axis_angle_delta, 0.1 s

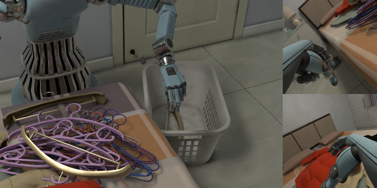R 621 -229 948, 68 57 -45, 66 -75 3, 108, tips 16 23 126, 25 155 127, 7 155 127, -11 156 122, -28 156 103. L 642 324 500, 12 0 -99, -98 15 -12, 30, tips 16 -66 127, 25 -112 127, 7 -112 127, -9 -63 71, -21 -61 63. Camera 1842 -343 1606, -72 32 -61, 40 92 1

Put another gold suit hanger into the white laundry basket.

right position: 0.0 0.0 0.0; rotation: 0.60 0.41 0.68 0.1
left position: 2.4 -4.2 2.4; rotation: -0.14 -0.40 -0.91 6.4; gripper: 3.0; thumb: 0.0 0.0 0.0; index: 0.0 0.0 0.0; middle: 0.0 0.0 0.0; ring: 0.0 0.0 0.0; little: 0.0 0.0 0.0
